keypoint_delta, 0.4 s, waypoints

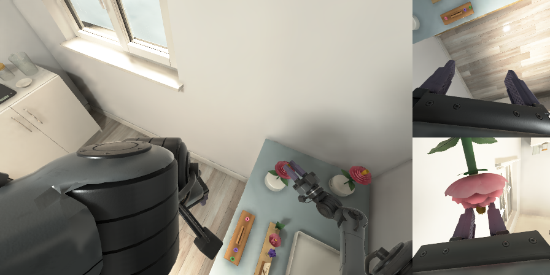R 371 749 350, -52 3 85, -85 0 -52, 26. L -56 392 81, 0 100 0, -85 0 -53, 94. Base. Camera 1756, 0 83 56, 100 0 0

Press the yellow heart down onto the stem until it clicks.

R500500500486500492513500508 L500500500 B500500500
